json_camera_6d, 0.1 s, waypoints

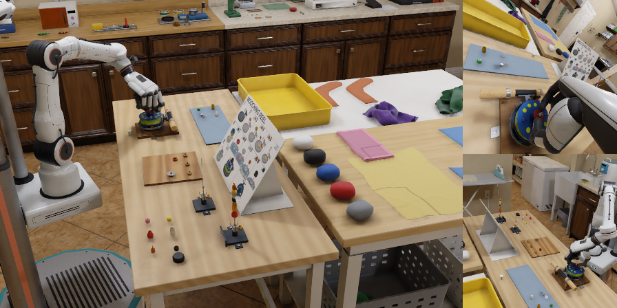R -363 -185 2251, 2 88 48, 90 20 -39, 10, tips 25 43 155, 26 86 157, 9 63 91, -14 60 82, -31 58 74. Base. Camera 999, -2 -88 -48
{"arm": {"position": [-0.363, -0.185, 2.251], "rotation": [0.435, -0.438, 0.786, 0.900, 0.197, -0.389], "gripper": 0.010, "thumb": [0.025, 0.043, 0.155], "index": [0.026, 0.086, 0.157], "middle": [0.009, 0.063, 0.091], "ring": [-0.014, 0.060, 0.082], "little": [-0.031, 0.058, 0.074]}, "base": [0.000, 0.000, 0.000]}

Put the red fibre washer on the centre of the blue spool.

{"arm": {"position": [-0.363, -0.183, 2.252], "rotation": [0.441, -0.438, 0.783, 0.897, 0.197, -0.395], "gripper": 0.000, "thumb": [0.024, 0.047, 0.153], "index": [0.025, 0.083, 0.155], "middle": [0.009, 0.062, 0.092], "ring": [-0.015, 0.060, 0.082], "little": [-0.030, 0.058, 0.075]}, "base": [0.000, 0.000, -0.001]}
